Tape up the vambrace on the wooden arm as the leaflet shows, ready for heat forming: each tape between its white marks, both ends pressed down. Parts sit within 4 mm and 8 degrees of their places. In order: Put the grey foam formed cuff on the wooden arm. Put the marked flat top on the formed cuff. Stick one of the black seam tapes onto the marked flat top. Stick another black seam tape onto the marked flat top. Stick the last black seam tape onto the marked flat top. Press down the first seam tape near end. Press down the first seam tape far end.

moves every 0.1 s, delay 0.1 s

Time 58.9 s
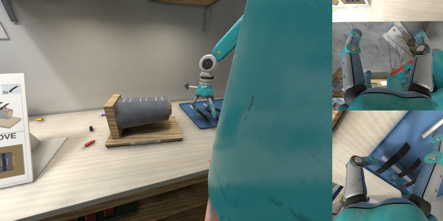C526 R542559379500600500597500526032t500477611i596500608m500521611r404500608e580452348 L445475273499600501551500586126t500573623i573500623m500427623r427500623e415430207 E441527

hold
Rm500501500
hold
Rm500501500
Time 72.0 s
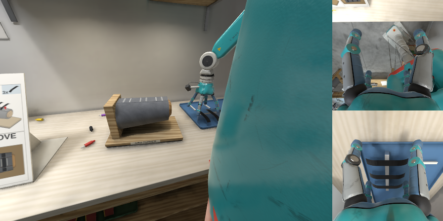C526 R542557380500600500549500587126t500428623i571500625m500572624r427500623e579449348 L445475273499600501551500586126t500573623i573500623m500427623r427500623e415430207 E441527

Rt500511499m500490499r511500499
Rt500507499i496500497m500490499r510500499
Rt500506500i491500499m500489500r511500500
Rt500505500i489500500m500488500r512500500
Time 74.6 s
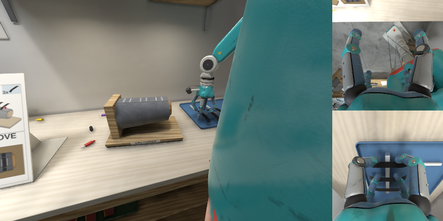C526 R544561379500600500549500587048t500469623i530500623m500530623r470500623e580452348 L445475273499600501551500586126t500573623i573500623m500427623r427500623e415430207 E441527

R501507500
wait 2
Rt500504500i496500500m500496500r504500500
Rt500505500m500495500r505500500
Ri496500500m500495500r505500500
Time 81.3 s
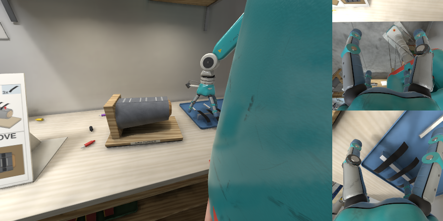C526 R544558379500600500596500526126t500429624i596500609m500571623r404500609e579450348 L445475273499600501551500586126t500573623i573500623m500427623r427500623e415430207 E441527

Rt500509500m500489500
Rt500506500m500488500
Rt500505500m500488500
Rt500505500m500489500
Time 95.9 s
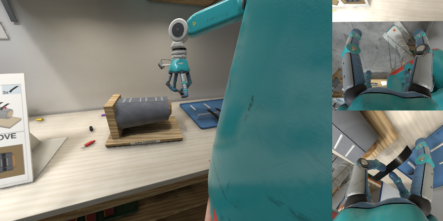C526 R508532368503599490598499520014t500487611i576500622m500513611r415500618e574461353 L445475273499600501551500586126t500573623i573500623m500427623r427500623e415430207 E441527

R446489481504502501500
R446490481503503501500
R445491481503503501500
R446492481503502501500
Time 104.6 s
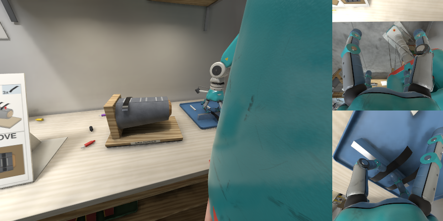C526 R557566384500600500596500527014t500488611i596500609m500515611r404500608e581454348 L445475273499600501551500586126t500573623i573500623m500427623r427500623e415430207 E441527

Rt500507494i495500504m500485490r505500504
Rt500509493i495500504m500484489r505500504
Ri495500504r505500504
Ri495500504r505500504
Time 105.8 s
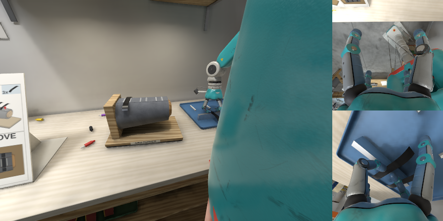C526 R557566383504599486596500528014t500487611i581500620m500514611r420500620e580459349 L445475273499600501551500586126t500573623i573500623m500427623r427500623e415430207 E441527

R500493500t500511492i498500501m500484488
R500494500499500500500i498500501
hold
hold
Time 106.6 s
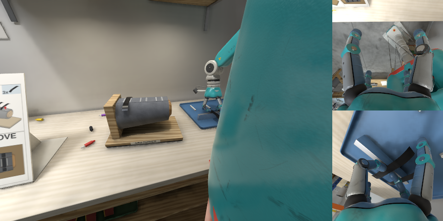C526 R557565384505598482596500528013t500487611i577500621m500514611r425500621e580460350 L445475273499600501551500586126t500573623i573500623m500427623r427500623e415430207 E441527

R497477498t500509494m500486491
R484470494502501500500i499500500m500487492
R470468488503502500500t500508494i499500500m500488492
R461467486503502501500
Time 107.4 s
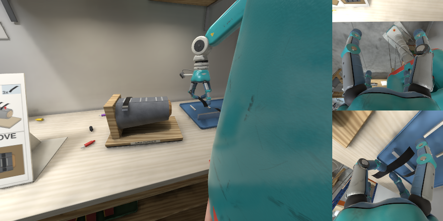C526 R534542375504599488597499523013t500488611i575500622m500514612r425500621e578446347 L445475273499600500551500586126t500573623i573500623m500427623r427500623e415430207 E441527

R452476482503503501500
R451477482503503501500
R451479482503503501500
R451481482503502501500e480536517
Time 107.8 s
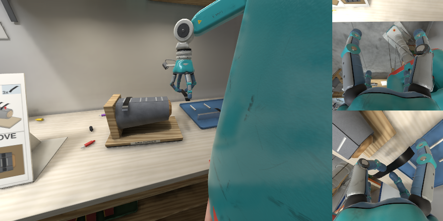C526 R513533368502600492598499519013t500487611i575500622m500514612r425500621e576451350 L445475273499600501551500586126t500573623i573500623m500427623r427500623e415430207 E441527

R449483482503502501500e472538518
R448486481504503501500
R449490481504503501500
R451493481503502501500
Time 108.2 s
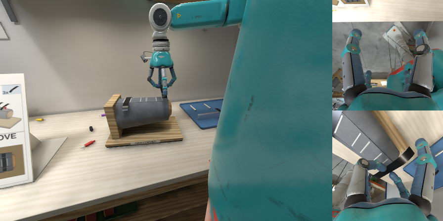C526 R491527360501600497599500515013t500487612i575500622m500514612r425500621e565467357 L445475273499600501551500586126t500573623i573500623m500427623r427500623e415430207 E441527

R457497483502502501500
R473506490
R490513495501501500500
R499510498
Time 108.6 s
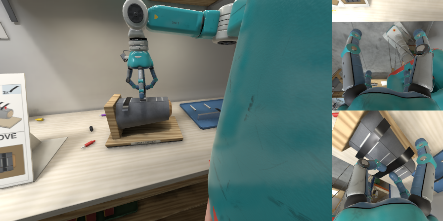C526 R476528355500600500599500513013t500487612i575500622m500514612r425500621e548478360 L445475273499600501551500586126t500573623i573500623m500427623r427500623e415430207 E441527

hold
hold
R501499500
hold
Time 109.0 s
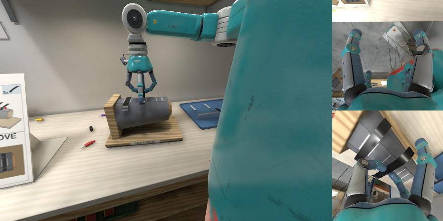C526 R475530355500600500599500512013t500487612i575500622m500514612r425500621e547479360 L445475273499600501551500586126t500573623i573500623m500427623r427500623e415430207 E441527

hold
hold
hold
R501506500
R501513500
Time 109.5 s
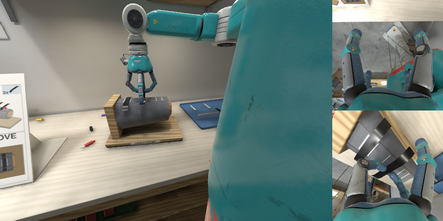C526 R475530355500600500599500512013t500487612i575500622m500514612r425500621e548479360 L445475273499600501551500586126t500573623i573500623m500427623r427500623e415430207 E441527

R500514500
R500510500
R501508500
R501507500
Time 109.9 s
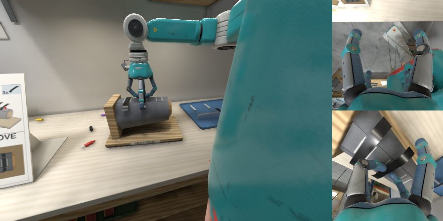C526 R475535355500600500599500512013t500487612i575500622m500514612r425500621e547482360 L445475273499600500551500586126t500573623i573500623m500427623r427500623e415430207 E441527

R501504499
hold
hold
Rt500505497m500492495
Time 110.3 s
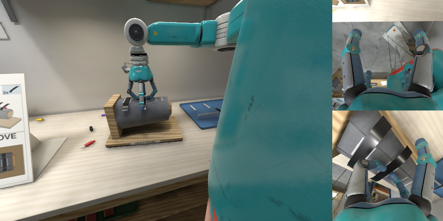C526 R475537355500600500599500512014t500488611i575500622m500514611r425500621e548483360 L445475273499600501551500586126t500573623i573500623m500427623r427500623e415430207 E441527

Rt500502499m500497499
Rt500499500m500501500
Rt500497500m500502500
Rt500496500m500504500
Rt500495500m500506500
Rt500491501i509500495m500509501r491500495
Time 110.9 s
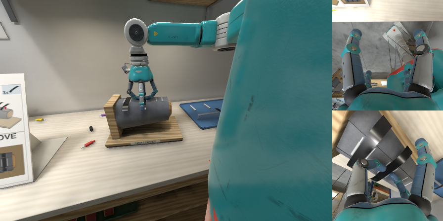C526 R475537355500600500599500512016t500486611i575500622m500515611r425500621e548483360 L445475273499600500551500586126t500573623i573500623m500427623r427500623e415430207 E441527

Rt500491501i514500492m500508501r486500492
R500499500t500492501m500507501r487500493
Ri513500492r487500492
Ri509500494r491500493
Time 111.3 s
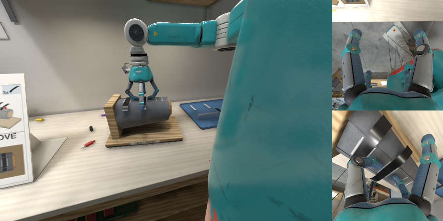C526 R475537355500600500599500512032t500478611i586500616m500523611r414500616e548483360 L445475273499600501551500586126t500573623i573500623m500427623r427500623e415430207 E441527

Rt500500501i507500495m500500501r493500495
Rt500504499i502500498m500497499
Rt500507498i499500501m500493497r501500500
Rt500508497i495500504m500490495r504500504
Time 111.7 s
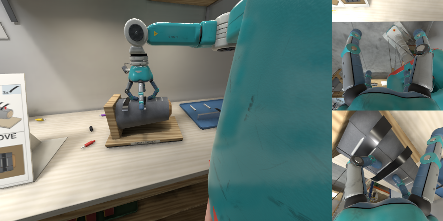C526 R475537355500600500599500512034t500477611i595500609m500524611r405500610e547483360 L445475273499600501551500586126t500573623i573500623m500427623r427500623e415430207 E441527

Ri494500505r505500504
R501497500t500497502i503500497m500503503r497500498
R502488500m500505504
R506478502i504500497
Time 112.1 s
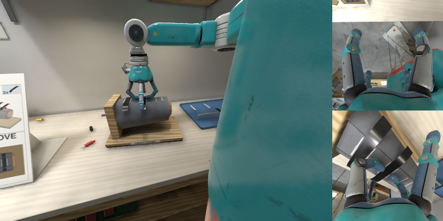C526 R475537355500600500599500512019t500483609i591500613m500516607r408500612e548483360 L445475273499600500551500586126t500573623i573500623m500427623r427500623e415430207 E441527

R523476507500499500500i503500497
R541481513500498500500i503500497
R554492517500498500500m500501500
R559502519500498500500i502500498
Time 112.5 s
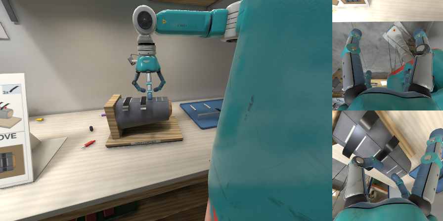C526 R484529358500600500599500514029t500479611i594500610m500521611r404500609e557474359 L445475273500600500551500586126t500573623i573500623m500427623r427500623e415430207 E441527

R559508519499497500500
R558510519499497500500
R559512519500498500500
R559513520500498500500
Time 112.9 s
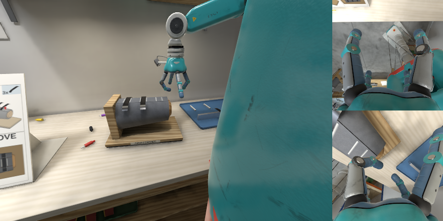C526 R509532366500600500598500518029t500479611i596500608m500521611r404500609e575453351 L445475273500600500551500586126t500573623i573500623m500427623r427500623e415430207 E441527

R558513520500498500500
R557515520500497500500
R557517519500497500500
R557519519500497501500
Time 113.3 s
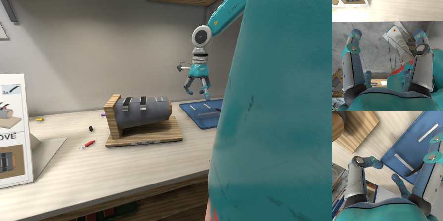C526 R534539375500600500598500521029t500479611i596500608m500521611r404500609e577437343 L445475273499600500551500586126t500573623i573500623m500427623r427500623e415430207 E441527

R557521519
R555524518500497500500
R550525516
R543524514501497499500
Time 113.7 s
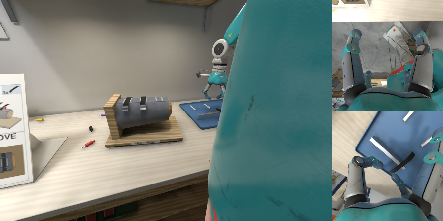C526 R558548383499600500597501525029t500479611i596500608m500521611r404500609e579438343 L445475273499600501551500586126t500573623i573500623m500427623r427500623e415430207 E441527

R527522509
R512519503
R503511500500500500500
hold
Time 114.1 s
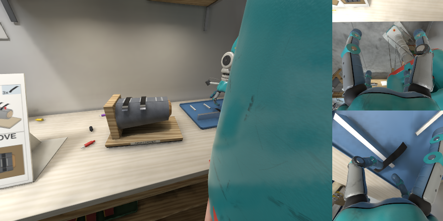C526 R571558387500600500596500527029t500479611i596500608m500521611r404500609e580446346 L445475273499600501551500586126t500573623i573500623m500427623r427500623e415430207 E441527

hold
R500499499
hold
hold
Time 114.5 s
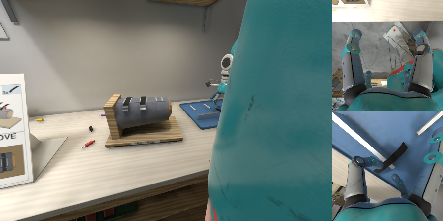C526 R571559387500600500596500527029t500479611i596500608m500521611r404500609e580447346 L445475273499600501551500586126t500573623i573500623m500427623r427500623e415430207 E441527

hold
R500505500
R501512500
R501514500
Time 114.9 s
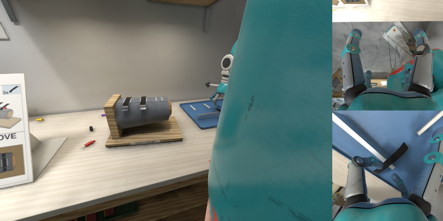C526 R571560387500600500596500527029t500479611i596500608m500521611r404500609e581448346 L445475273499600501551500586126t500573623i573500623m500427623r427500623e415430207 E441527

R501512499
R500510499
R501508500
hold
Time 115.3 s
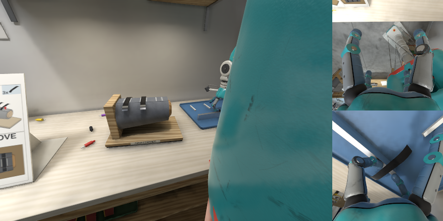C526 R571566387500600500596500527029t500479611i596500608m500521611r404500609e581452348 L445475273499600501551500586126t500573623i573500623m500427623r427500623e415430207 E441527

R501501499
hold
Rm500500501
Rt500504501m500497501
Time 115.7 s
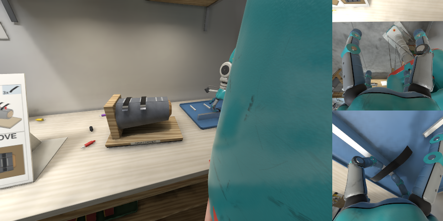C526 R571567387500600500596500527029t500479611i596500608m500521610r404500609e581453348 L445475273499600501551500586126t500573623i573500623m500427623r427500623e415430207 E441527

Rm500496501
Rt500504500
Rt500504500m500495500
Rt500504500m500495500
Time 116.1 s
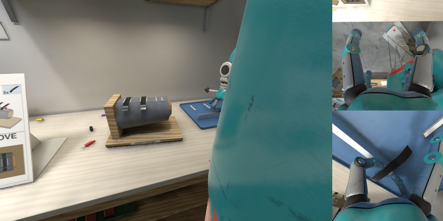C526 R571567387500600501596500527024t500482611i596500608m500519611r404500609e581453348 L445475273499600501551500586126t500573623i573500623m500427623r427500623e415430207 E441527

Rm500495500
Rt500504500m500495500
Rt500504500m500495500
hold
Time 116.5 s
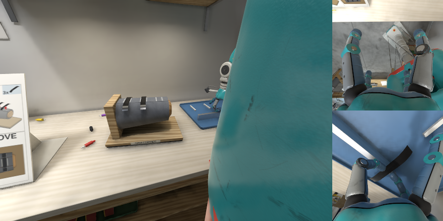C526 R571567387500600501596500527015t500486611i596500608m500514611r404500609e581453348 L445475273499600501551500586126t500573623i573500623m500427623r427500623e415430207 E441527

Rt500501499m500497498
Rt500505496i497500503m500491494r502500502
Rt500509493i495500504m500486489r505500504
Rt500510493i495500504m500485489r507500506
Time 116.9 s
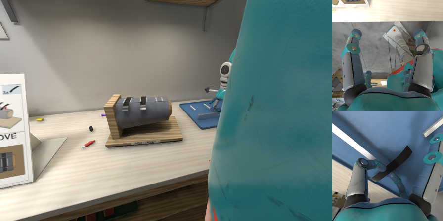C526 R571567387500600501596500527014t500486611i596500609m500514611r404500609e581453348 L445475273499600501551500586126t500573623i573500623m500427623r427500623e415430207 E441527

Ri495500504m500484489
Ri495500504r505500504
Ri495500504r505500504
R500501499499500500500i494500504
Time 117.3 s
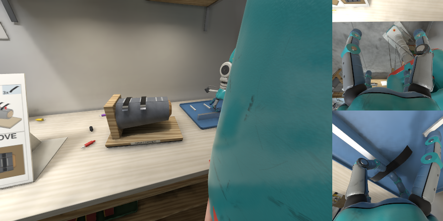C526 R571567387500600501596500527014t500487611i590500613m500514611r411500614e581453348 L445475273499600501551500586126t500573623i573500623m500427623r427500623e415430207 E441527

R500501500496500499500i494500504r503500502
R500499500493500498500i494500504
R500498500492500498500i494500503
R500498500492500498500i495500503r501500501
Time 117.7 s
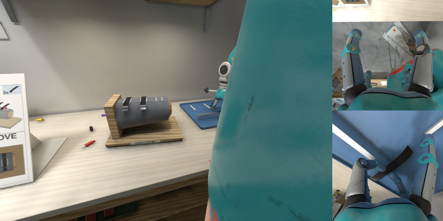C526 R571566387502600495596500527014t500486611i584500618m500513611r415500617e581455348 L445475273499600501551500586126t500573623i573500623m500427623r427500623e415430207 E441527

R500497501492500498500
R500496501492500498500i496500502
R500495500i498500501
R500495500
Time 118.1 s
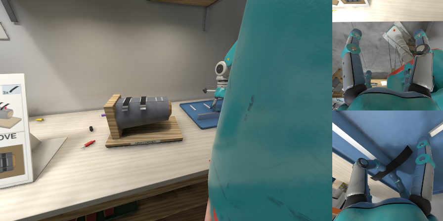C526 R571566387505598483596500527014t500486611i579500621m500513611r416500618e580459350 L445475273499600501551500586126t500573623i573500623m500427623r427500623e415430207 E441527

hold
hold
hold
hold
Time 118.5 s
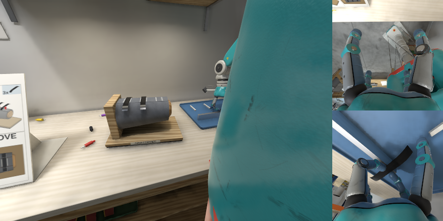C526 R571565387505598482596500527014t500486611i578500621m500513611r416500618e580459350 L445475273499600501551500586126t500573623i573500623m500427623r427500623e415430207 E441527

hold
R500489499i499500500m500486489r499500499
R497478498t500509493m500487490
R485470494501501500500t500508494i499500500m500488491
R471468489502502500500i499500500m500489492
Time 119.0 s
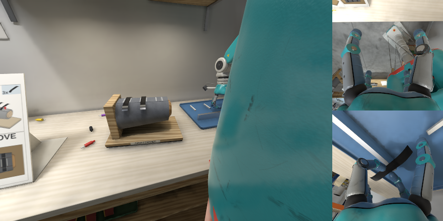C526 R570561387505598482596500527014t500486611i577500621m500513611r418500619e580455349 L445475273499600500551500586126t500573623i573500623m500427623r427500623e415430207 E441527

R462468485502502500500t500507495
R458469483503502501500m500490493
R455472482503502501500
R453475481503503501500
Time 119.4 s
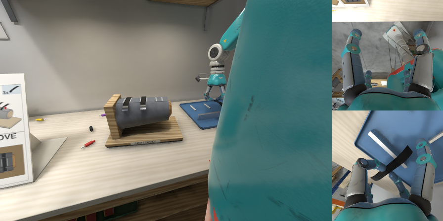C526 R555548381504599486597499524014t500486611i575500622m500513611r419500620e579443345 L445475273499600500551500586126t500573623i573500623m500427623r427500623e415430207 E441527

R452479481503503500500
R451483481503503501500
R450486480503503501500
R450487480503503501500
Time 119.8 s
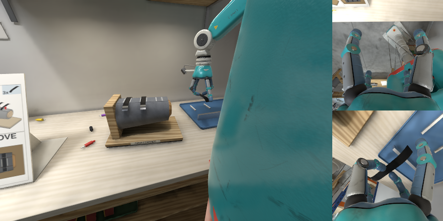C526 R534539374503600491598499520014t500486611i575500622m500513611r419500620e578441344 L445475273499600500551500586126t500573623i573500623m500427623r427500623e415430207 E441527

R450486479503502501500m500491494
R450485480503502501500
R451483481503503501500e484531517
R452482481503503501500
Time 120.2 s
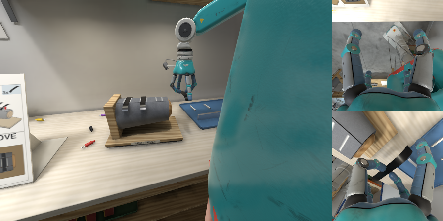C526 R513533365501600495599499517014t500486611i575500622m500513611r419500620e576451350 L445475273499600501551500586126t500573623i573500623m500427623r427500623e415430207 E441527

R455482481503502501500
R461486484503502500500
R475498490502502500500
R490509495
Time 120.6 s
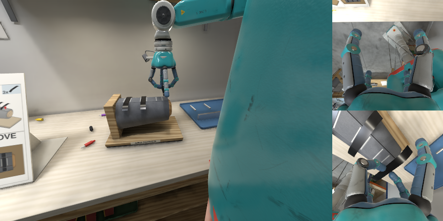C526 R493526358500600500599500513014t500486611i575500622m500513611r419500620e565463357 L445475273499600501551500586126t500573623i573500623m500427623r427500623e415430207 E441527

R499509498
R501503499500500501500
hold
hold
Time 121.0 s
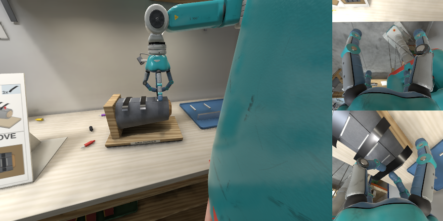C526 R490530357500600500599500512014t500486611i575500622m500513611r419500620e562467358 L445475273499600501551500586126t500573623i573500623m500427623r427500623e415430207 E441527

hold
R501499500
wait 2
R500506500
R500513500
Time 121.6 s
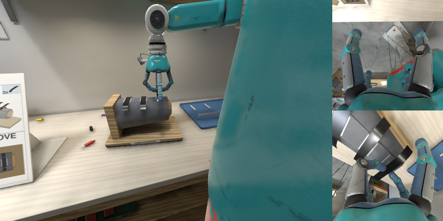C526 R490530357500600500599500512014t500486611i575500622m500513611r419500620e562467358 L445475273499600501551500586126t500573623i573500623m500427623r427500623e415430207 E441527

R500514500
R501511500
R501508499
R501506499
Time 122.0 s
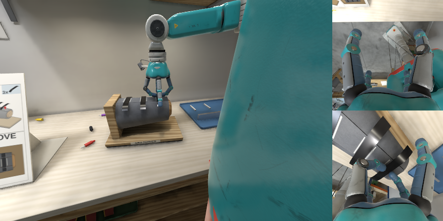C526 R490535357500600500599500512014t500486611i575500622m500513611r419500620e562470358 L445475273499600500551500586126t500573623i573500623m500427623r427500623e415430207 E441527

R500504500
R500501500
hold
hold
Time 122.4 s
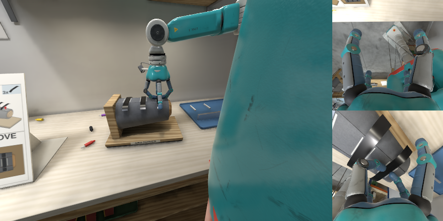C526 R490537357500600500599500512014t500486611i575500622m500513611r419500620e562471358 L445475273499600501551500586126t500573623i573500623m500427623r427500623e415430207 E441527

Rt500503498m500495497r498500499
Rt500500501m500499500r499500500
Rt500498500m500501500
Rt500497500m500503500
Rt500495500m500505500
Rt500492501i506500497m500508501r496500497
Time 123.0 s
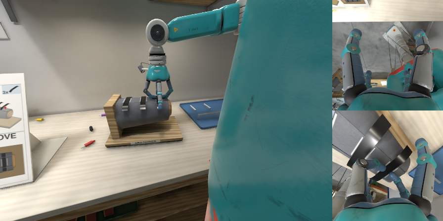C526 R490537357500600500599500512015t500486611i575500622m500514611r419500620e562471358 L445475273499600501551500586126t500573623i573500623m500427623r427500623e415430207 E441527

Rt500492501i511500494m500509501r491500494
Rt500493501i515500491m500508501
Ri513500491m500506501r491500493
Ri511500493r494500495
